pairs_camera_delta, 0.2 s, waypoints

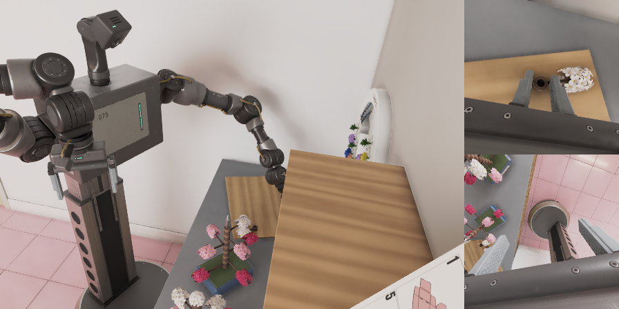R -341 84 847, -5 84 54, -96 11 -26, 110. L 315 244 1573, 61 74 27, -25 51 -82, 27. Base. Camera 1086, 5 -84 -54

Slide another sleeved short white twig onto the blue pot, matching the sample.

R: position x=+0 y=+0 z=+0 | L: position x=+0 y=+0 z=+0 rotation rx=+0.1 ry=-2.3 rz=-1.5 grip=+8 | base forward=+0 left=+0 turn_left=+0.0
